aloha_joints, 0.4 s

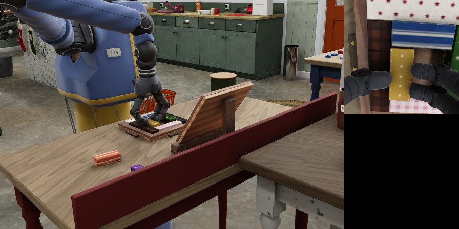R joints 120 37 -118 125 -69 15 80, 618 -158 38, -1 1 -100, -9 100 2, 23, tips 0 -25 160, 15 21 161, -15 21 160. Torso joints 567. Base. Camera 1803 -878 524, -78 54 -32, 58 81 -4
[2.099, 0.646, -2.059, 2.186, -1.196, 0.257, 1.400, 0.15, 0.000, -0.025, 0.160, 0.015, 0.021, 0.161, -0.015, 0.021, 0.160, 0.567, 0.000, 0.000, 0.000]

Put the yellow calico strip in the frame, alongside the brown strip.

[2.098, 0.647, -2.060, 2.185, -1.195, 0.257, 1.400, 0.16, 0.000, -0.026, 0.160, 0.015, 0.023, 0.161, -0.015, 0.023, 0.160, 0.567, 0.000, 0.000, 0.000]
